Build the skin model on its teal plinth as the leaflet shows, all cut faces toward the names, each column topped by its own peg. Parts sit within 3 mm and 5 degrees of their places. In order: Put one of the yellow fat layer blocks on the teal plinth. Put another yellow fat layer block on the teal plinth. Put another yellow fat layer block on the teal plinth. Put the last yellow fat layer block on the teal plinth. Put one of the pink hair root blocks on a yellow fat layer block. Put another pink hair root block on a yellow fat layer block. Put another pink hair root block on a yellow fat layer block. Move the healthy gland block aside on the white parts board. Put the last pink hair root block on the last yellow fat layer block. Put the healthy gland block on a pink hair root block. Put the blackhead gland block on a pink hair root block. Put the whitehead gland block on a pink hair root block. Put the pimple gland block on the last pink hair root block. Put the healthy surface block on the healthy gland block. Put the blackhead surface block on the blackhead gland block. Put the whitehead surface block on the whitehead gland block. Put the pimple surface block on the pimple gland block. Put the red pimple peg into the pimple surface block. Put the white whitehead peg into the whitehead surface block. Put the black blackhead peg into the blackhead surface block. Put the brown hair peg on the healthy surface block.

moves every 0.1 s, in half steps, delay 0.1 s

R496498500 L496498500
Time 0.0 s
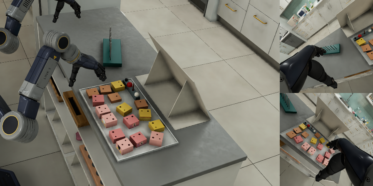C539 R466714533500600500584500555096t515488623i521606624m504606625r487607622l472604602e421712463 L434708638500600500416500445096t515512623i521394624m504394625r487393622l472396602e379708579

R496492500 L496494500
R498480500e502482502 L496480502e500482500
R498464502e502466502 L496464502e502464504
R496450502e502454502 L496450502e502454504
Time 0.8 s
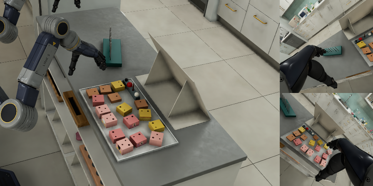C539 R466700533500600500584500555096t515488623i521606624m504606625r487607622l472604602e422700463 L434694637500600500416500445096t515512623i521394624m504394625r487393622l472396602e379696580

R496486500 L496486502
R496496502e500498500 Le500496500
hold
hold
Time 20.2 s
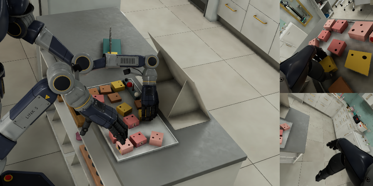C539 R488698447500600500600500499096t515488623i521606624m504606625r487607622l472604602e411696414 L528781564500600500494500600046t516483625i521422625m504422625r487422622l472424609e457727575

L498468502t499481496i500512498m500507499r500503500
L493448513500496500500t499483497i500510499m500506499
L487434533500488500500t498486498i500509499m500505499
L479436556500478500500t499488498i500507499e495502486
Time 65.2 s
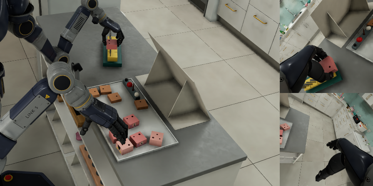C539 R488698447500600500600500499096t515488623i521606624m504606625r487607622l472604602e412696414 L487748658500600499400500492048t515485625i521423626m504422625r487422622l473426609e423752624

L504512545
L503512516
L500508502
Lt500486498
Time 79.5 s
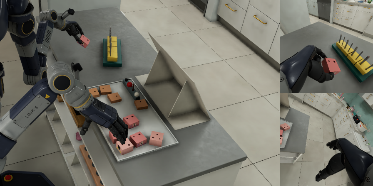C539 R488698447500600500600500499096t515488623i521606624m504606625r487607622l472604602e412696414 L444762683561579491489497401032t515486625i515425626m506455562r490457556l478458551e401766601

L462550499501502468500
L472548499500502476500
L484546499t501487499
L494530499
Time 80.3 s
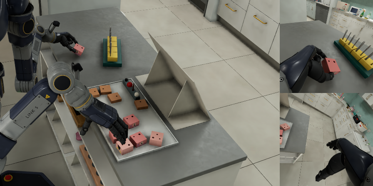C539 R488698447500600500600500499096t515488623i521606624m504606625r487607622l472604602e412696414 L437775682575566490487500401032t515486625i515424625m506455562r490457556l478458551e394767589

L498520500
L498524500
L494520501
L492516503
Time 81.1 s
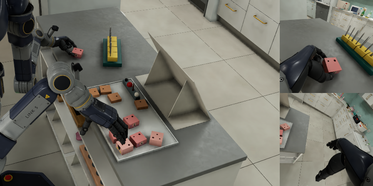C539 R488698447500600500600500499096t515488623i521606624m504606625r487607622l472604602e412696414 L435781683574566490487500401032t515486625i515424625m506455562r490457556l478458551e393767587

hold
hold
hold
hold
L498502502
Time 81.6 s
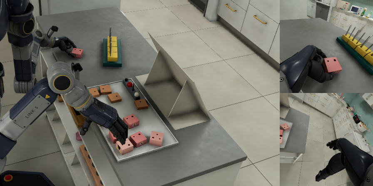C539 R488698447500600500600500499096t515488623i521606624m504606625r487607622l472604602e412696414 L435782683574566490487500401032t515486625i515424625m506455562r490457556l478458551e393767587

hold
hold
hold
L498498502t500493499i500506499
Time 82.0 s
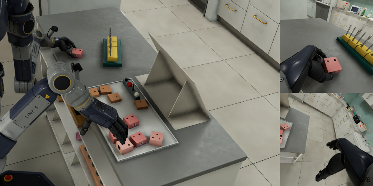C539 R488698447500600500600500499096t515488623i521606624m504606625r487607622l472604602e412696414 L435782683574566490487500401032t515486625i515424625m506455562r490457556l478458551e393767587

Lt501500500i500501500
L498496502t500502500i500499500
Lt500503500i500497500
L498496500t500503500i500496500
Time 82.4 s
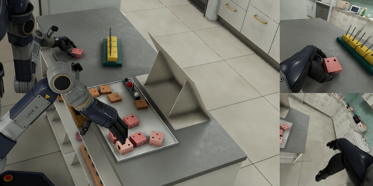C539 R488698447500600500600500499096t515488623i521606624m504606625r487607622l472604602e412696414 L435782683574566490487500401035t515489625i515423626m506455562r490457556l478458551e393767587

Lt500507500i500491500m500501503r500501502l500501501
L498498500t500506500i500490500m500501507r500504504l501503503
L500494500t500504500i500493500m500502507r500501505l500501504
L500478502t500501500m500500506r500501503l500501503
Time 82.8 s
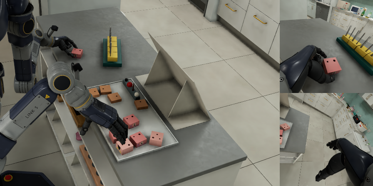C539 R488698447500600500600500499096t515488623i521606624m504606625r487607622l472604602e412696414 L435781683574566490487500401045t515495625i515413626m506456567r490459559l478460553e393767587

L498460502m500500505r500499504l500500502
L496450502l500500503
L498452500r500499503
L498470500m500500501r500500502l501500502
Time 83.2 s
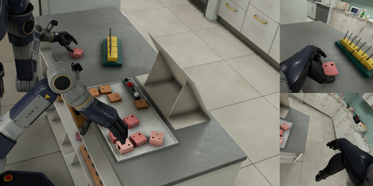C539 R488698447500600500600500499096t515488623i521606624m504606625r487607622l472604602e412696414 L435773683574566490487500401046t515495625i515412626m506457573r490459563l478460557e394767589

Ll501500502
Lr500501501
Lr500501501l500500501
hold
Lt500501500i501497500m500500504r500501501
Lt500507500i503492500m499498520r500502514l501502506
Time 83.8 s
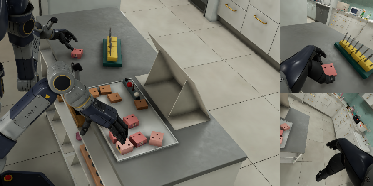C539 R488698447500600500600500499096t515488623i521606624m504606625r487607622l472604602e412696414 L435770683574566490487500401046t515495625i515412626m506457574r490460566l478460559e395767591

Lt500513500i504489500m498478542r498490539l501500526
Lt500514499i505489500m498445545r497459553l497477546
Lt500510498i503493499m499447528r496433538l491443538
Li502495499m500465508r499445515l492438515
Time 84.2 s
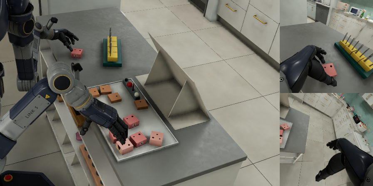C539 R488698447500600500600500499096t515488623i521606624m504606625r487607622l472604602e412696414 L435770683574566490487500401085t515509624i520398625m504421624r487437617l478451600e395767591

Lm500483500r501477501l497463498
Lr501492499l501487495
L500500500504502500500t500496501i500503500m500504499r500502499l501507503
L500500500512510503500t500488501i500511500m500510499r500509499l500507503
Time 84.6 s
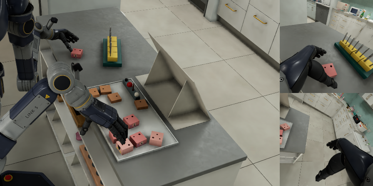C539 R488698447500600500600500499096t515488623i521606624m504606625r487607622l472604602e412696414 L435770683574566490487500401096t515512623i521396625m504395626r488396622l472400605e395767591

L500498500522520504500t500484501i500510500m500511499
L500498502528524505500t500487500i500507499m500511500r500511500l500503501
L500500502528524507500t500495500m500506500r500505500l500503501
L500498500526526506500t500497500i500504500m500504500r500505500
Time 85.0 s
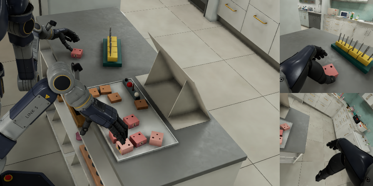C539 R488698447500600500600500499096t515488623i521606624m504606625r487607622l472604602e412696414 L435770683571570491472516405072t515496624i521408626m504410625r487409622l472408608e395767592

L500498500526526506500t500496500i500501500m500500501
L500500500526526506500t500490500i500503500m500501500
L502500500526528506500t500498500i500501500
L502498500524528506500t500503500i500502500
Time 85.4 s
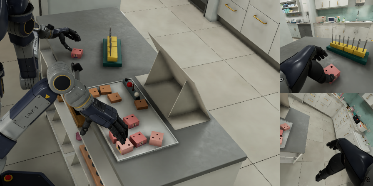C539 R488698447500600500600500499096t515488623i521606624m504606625r487607622l472604602e412696414 L435770683565575492453531417063t515489624i521411626m504412625r488412622l472410609e397767595

L500498502524528506500
L500500500524528506500t500503500
L500500500524530506500
L500498500522530506500
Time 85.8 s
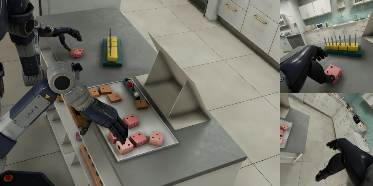C539 R488698447500600500600500499096t515488623i521606624m504606625r487607622l472604602e412696414 L436771683560580492436542436066t515494624i521413626m504412625r488412622l472410609e399766601

L500498500522530506500
L500500500521530508500
L502500500519530508500
L502498500519530508500
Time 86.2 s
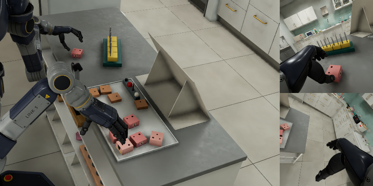C539 R488698447500600500600500499096t515488623i521606624m504606625r487607622l472604602e412696414 L436771683554584493421547460067t515494624i521413626m504412625r488412622l472410609e401765608

L500498500520530506500
L500498500520532506500
L500500500517532508500e495490534
L500498500517532508500
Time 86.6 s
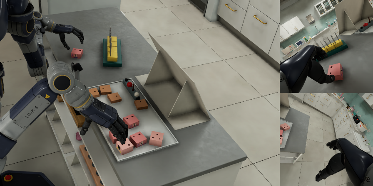C539 R488698447500600500600500499096t515488623i521606624m504606625r487607622l472604602e412696414 L436770683548588494413547487067t515494624i521413626m504412625r488412622l472410609e402763615

L500498500517532508500
L502498500517532508500
L502500500515532507500e491488529
L502498498515534507500e479488530
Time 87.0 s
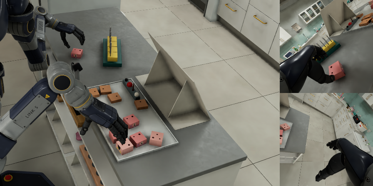C539 R488698447500600500600500499096t515488623i521606624m504606625r487607622l472604602e412696414 L437770683541591495410541515067t515494624i521413626m504412625r488412622l472410609e401760622

L500498500515534507500e475488530
L500498500513534507500e477486530
L500498500513534507500e471484529
L502498500513534509500e463482531
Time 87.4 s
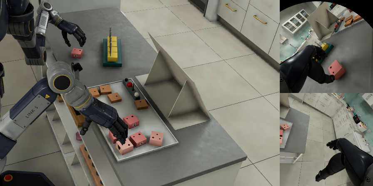C539 R488698447500600500600500499096t515488623i521606624m504606625r487607622l472604602e412696414 L437770683534594495415533542067t515494624i521413626m504412625r488412622l472410609e397757629

L502500498511534509500e461478533
L500500498511534507500e465474533
L500500500511534507500e467472533
L500500500509534507500e471468535
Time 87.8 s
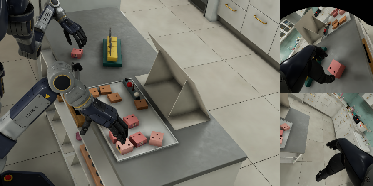C539 R488697447500600500600500499096t515488623i521606624m504606625r487607622l472604602e412696414 L437771682527596496428523565067t515494624i521413626m504412625r488412622l472410609e389753636

L500498500509534509500e475466536
L500498498509534509500e481462536
L500498498509536509500e485460537
L502498500507536507500e489458537
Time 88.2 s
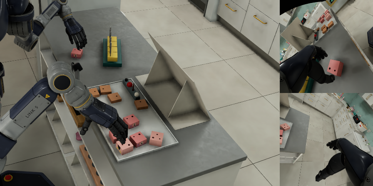C539 R488697447500600500600500499096t515488623i521606624m504606625r487607622l472604602e412696414 L437771682519598497446513583067t515494624i521413626m504412625r488412622l472410609e383745644

L502498500507536507500e493456537
L502498498505536509500e497452536
L502498498505536509500e503452534
L500500500505534509500e507454531
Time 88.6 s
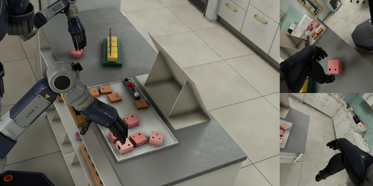C539 R488698447500600500600500499096t515488623i521606624m504606625r487607622l472604602e412696414 L438771682512599498470506595067t515494624i521413626m504412625r488412622l472410609e381735652

L500500500505534509500e511452529
L502498498505536509500e515450530
L502498498503536508500e520450528
L500498498503536510500e524450524
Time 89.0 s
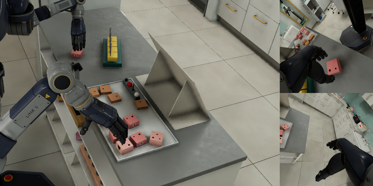C539 R488698447500600500600500499096t515488623i521606624m504606625r487607622l472604602e412696414 L438771682505600499497501600067t515494624i521413626m504412625r488412622l472410609e383725658

L500498498501534510500e526454518
L500498500502520504500
L498498500500506500500
hold
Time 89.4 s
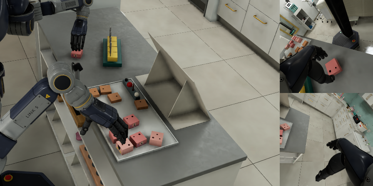C539 R488698447500600500600500499096t515488623i521606624m504606625r487607622l472604602e412696414 L438771682500600500516500599067t515494624i521413626m504412625r488412622l472410609e388716662

L498500500500500500500
hold
L498502498
L498512496500498500500e496496500
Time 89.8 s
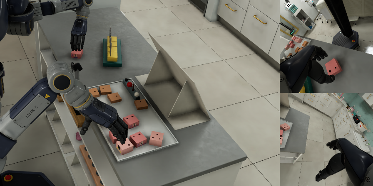C539 R488698447500600500600500499096t515488623i521606624m504606625r487607622l472604602e412696414 L438771683500600500516500599067t515494624i521413626m504412625r488412622l472410609e388716662

L496524496500496500500e494494501
L494534497502496500500e498502500
L496538498t500496500i500503500m500504500r500504500l500506500e500512496
L498536498500498500500t500489500i500511500m500512500r500512500l500507500
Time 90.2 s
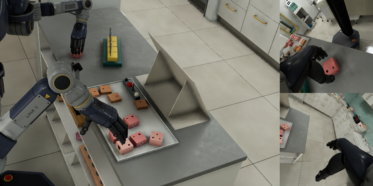C539 R488697447500600500600500499096t515488623i521606624m504606625r487607622l472604602e412696414 L438777682500600500514500599066t515494624i521413626m504412625r488412622l472410609e387716662

L498528498t500499500i500503500m500504500r500505500l500504500
L498516498t500491500i500504500m500501500r500505500l500504500
Lt501480497i500509499m500504499r500503500l500505500
Lt502468493i500516498m500509499r500504500
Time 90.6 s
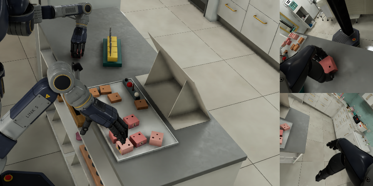C539 R488698447500600500600500499096t515488623i521606624m504606625r487607622l472604602e412696414 L438782682500600500513500599052t515485625i521419626m504418625r488420622l472418609e388719662

Lt502471492i500516497r500505499l500503500
Lt502471492i500519497m500510498l500504500
Lt501473493
L498498500t500475494i500517497
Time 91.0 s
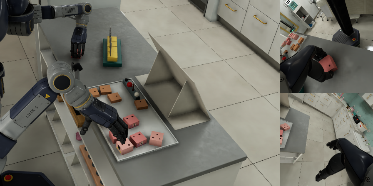C539 R488698447500600500600500499096t515488623i521606624m504606625r487607622l472604602e412696414 L438782682500600500513500599046t516482624i521420625m504421625r487421621l472424609e388719662

Lt499478495i500514498m500508499
L498496500t499482496i500511498m500506499r500503500
Lt499485497i500509499m500505499
Lt499487498i500508499r501502500
L498498498t499488498m500504499
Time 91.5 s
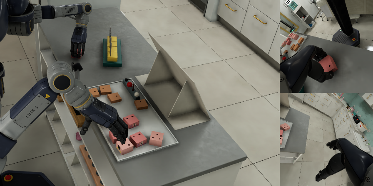C539 R488698447500600500600500499096t515488623i521606624m504606625r487607622l472604602e412696414 L438782682500600500513500599047t516483624i521421625m504421625r487421622l472425609e388719662

Lt499486497
Lt499483497i500509499m500505499
L500488498t500481497i500510499r500503500
L500470498t500479496i500511498m501506499
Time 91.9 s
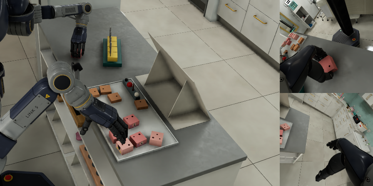C539 R488698447500600500600500499096t515488623i521606624m504606625r487607622l472604602e412696414 L438782682500600500513500599048t515483624i521421625m504421625r488421622l472425609e388719662

L504458498500494500500
L512456495500482500500
L521460494500472500500t501480496i499511499m500506499
L527464492500466500500e492492501
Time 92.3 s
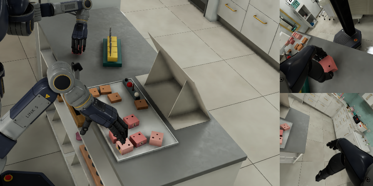C539 R488698447500600500600500499096t515488623i521606624m504606625r487607622l472604602e412696414 L440775681499600500507500600047t515483624i521421625m505421625r488421622l472425609e387717662

L529468491500464498500e490494501
L531468493500464498500
L531468491500462498500
L531468491500462500500
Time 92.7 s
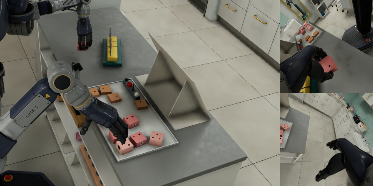C539 R488698448500600500600500499096t515488623i521606624m504606625r487607622l472604602e412696414 L446767680500600500481500598047t515483624i521421625m504421625r488421622l472425609e385716662

L529468491500464500500t500481497
L529468491500464500500
L531468493500462498500e486498499
L531468493500462498500t500482497i500510499m500505499e486494501
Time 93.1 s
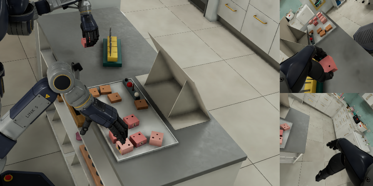C539 R488698447500600500600500499096t515488623i521606624m504606625r487607622l472604602e412696414 L453761678499600500455499589047t515483624i521421625m504421625r488421622l472425609e382717662

L529466491500464500500r500503499
L531468491500464500500t500483497i500509499
L531470493500462498500
L531474491500462498500t500484497
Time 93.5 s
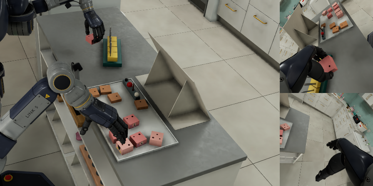C539 R488697447500600500600500499096t515488623i521606624m504606625r487607622l472604602e412696414 L460754676499600500432499573047t515483624i521421625m504421625r488422622l472425609e380716662

L533476489500464500500r500502500
L535480489500464500500e500492502
L539484490500464498500e500492502
L539488490500462498500
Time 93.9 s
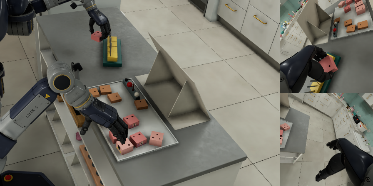C539 R488697447500600500600500499096t515488623i521606624m504606625r487607622l472604602e412696414 L468749674499600500414499551047t515483624i521421625m504421625r487421622l472425609e379715662

L539490490500462500500t501482497
L541492488500464500500
L543496488500464500500
L547500488500464500500e522490506
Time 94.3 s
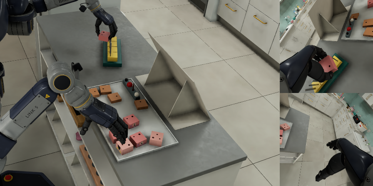C539 R488698447500600500600500499096t515488623i521606624m504606625r487607622l472604602e412696414 L476747672499600500404500528047t515483624i521421625m504421625r487421622l472425609e381714662

L543502488500464498500e522488506
L533504489500466498500e516494503
L519508494500474498500e512496503
L508512497500488500500
